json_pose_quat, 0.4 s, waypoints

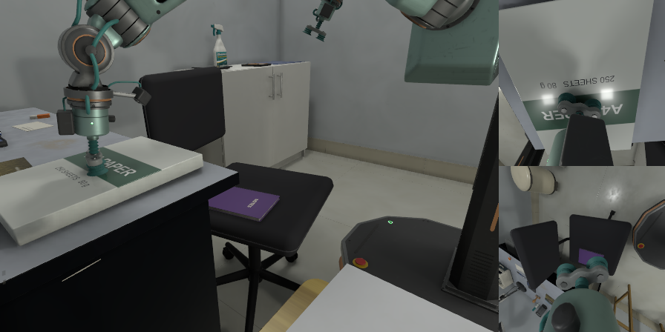R 459 17 950, 36 24 -90, -75 -50 -43, 40. L 439 786 741, 6 12 -99, 93 -36 1, 0. Camera -80 968 926, 62 -69 -37, -76 -65 -3
{"right": {"position": [0.459, 0.017, 0.950], "rotation": [0.195, -0.861, 0.459, -0.104], "gripper": 0.040}, "left": {"position": [0.439, 0.786, 0.741], "rotation": [0.035, -0.823, -0.564, -0.060], "gripper": 0.000}}

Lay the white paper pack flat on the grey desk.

{"right": {"position": [0.457, 0.016, 0.950], "rotation": [0.196, -0.860, 0.459, -0.104]}, "left": {"position": [0.439, 0.786, 0.730], "rotation": [0.037, -0.823, -0.563, -0.066]}}
